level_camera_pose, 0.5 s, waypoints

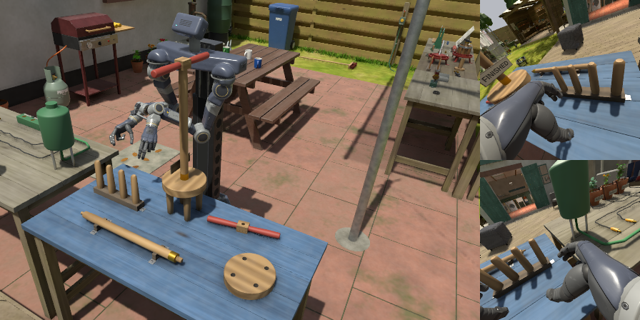R -554 926 1685, 20 61 -76, -96 -4 -28, 72, tips 15 4 124, 24 90 125, 6 91 125, -10 40 66, -21 39 60. L -431 927 1584, -25 95 -18, -15 14 98, 71, tips 15 -4 124, 24 -88 125, 6 -90 125, -10 -40 66, -21 -39 60. Base. Camera 1827, 3 51 86, 100 -7 0
R362731671520561424404496472072t500500500i500500500m500500500r500500500l500500500 L392732646475595482485514598071t500500500i500500500m500500500r500500500l500500500 B500500500

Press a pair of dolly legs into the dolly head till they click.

R345734642518564425403498475066t500502500i500496500m500497500r500500499 L406733612447572456444508582065t500497500i500501500m500503500
